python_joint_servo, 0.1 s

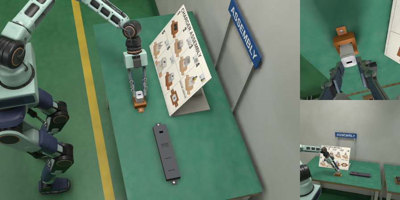R joints -54 78 -73 101 48 50 62, 525 -100 87, 0 -57 -82, 100 0 0, 32. Torso joints 382. Base. Camera 311 -1009 1508, 15 51 -85, 97 -22 4
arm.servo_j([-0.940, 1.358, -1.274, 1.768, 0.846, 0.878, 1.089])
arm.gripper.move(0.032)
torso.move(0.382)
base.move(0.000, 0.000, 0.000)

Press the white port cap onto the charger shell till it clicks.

arm.servo_j([-0.924, 1.369, -1.255, 1.761, 0.868, 0.875, 1.077])
arm.gripper.move(0.000)
torso.move(0.381)
